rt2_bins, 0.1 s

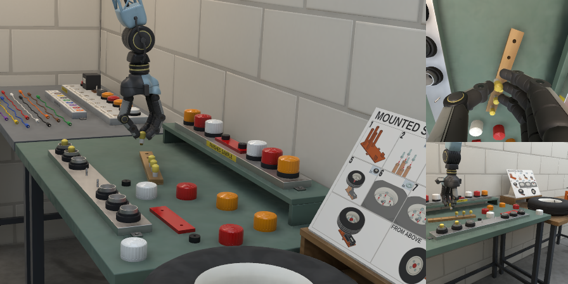R 707 171 966, 6 -1 -100, 96 -28 6, 15, tips 0 -17 175, 30 13 176, 0 21 178, -30 13 176. Camera -478 -1518 1448, 64 73 -24, 76 -65 5

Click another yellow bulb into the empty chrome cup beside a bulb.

0 111 132 132 128 129 129 255 128 128 128 128 128 128 128 128 128 128 128 128
